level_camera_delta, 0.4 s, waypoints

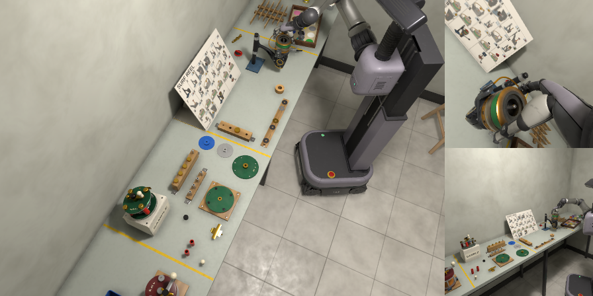R 306 1272 1349, 3 100 6, -90 0 44, 81, tips 12 -11 103, 20 89 104, 5 89 105, -9 34 56. Base. Camera 1515, 0 87 50, 100 0 0

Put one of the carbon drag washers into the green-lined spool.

R500479500t500500500i500500500m500500500r500500500
